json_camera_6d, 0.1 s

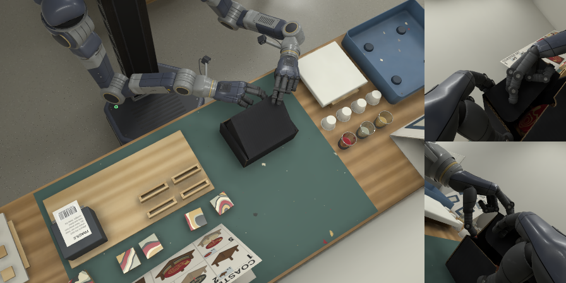R 137 -138 1254, 71 40 58, 67 -13 -73, 76, tips 15 1 124, 24 92 125, 7 92 125, -10 41 66, -21 39 59. L 208 -143 1227, -20 93 31, 11 -29 95, 74, tips 16 -3 123, 24 -92 125, 6 -92 125, -10 -40 66, -21 -39 59. Base. Camera 1211, 3 -36 -93
{"right": {"position": [0.137, -0.138, 1.254], "rotation": [0.217, -0.908, 0.359, 0.672, -0.127, -0.729], "gripper": 0.076, "thumb": [0.015, 0.001, 0.124], "index": [0.024, 0.092, 0.125], "middle": [0.007, 0.092, 0.125], "ring": [-0.010, 0.041, 0.066], "little": [-0.021, 0.039, 0.059]}, "left": {"position": [0.208, -0.143, 1.227], "rotation": [-0.974, -0.221, 0.046, 0.112, -0.293, 0.950], "gripper": 0.074, "thumb": [0.016, -0.003, 0.123], "index": [0.024, -0.092, 0.125], "middle": [0.006, -0.092, 0.125], "ring": [-0.010, -0.040, 0.066], "little": [-0.021, -0.039, 0.059]}, "base": [0.000, 0.000, 0.000]}

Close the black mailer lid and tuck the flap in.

{"right": {"position": [0.137, -0.136, 1.257], "rotation": [0.223, -0.908, 0.355, 0.675, -0.119, -0.728], "gripper": 0.077, "thumb": [0.015, 0.001, 0.124], "index": [0.024, 0.093, 0.126], "middle": [0.004, 0.093, 0.125], "ring": [-0.010, 0.041, 0.066], "little": [-0.021, 0.039, 0.060]}, "left": {"position": [0.208, -0.139, 1.232], "rotation": [-0.974, -0.221, 0.048, 0.120, -0.325, 0.938], "gripper": 0.084, "thumb": [0.014, 0.008, 0.121], "index": [0.024, -0.091, 0.125], "middle": [0.006, -0.092, 0.125], "ring": [-0.010, -0.040, 0.066], "little": [-0.021, -0.039, 0.059]}, "base": [0.000, 0.000, 0.000]}
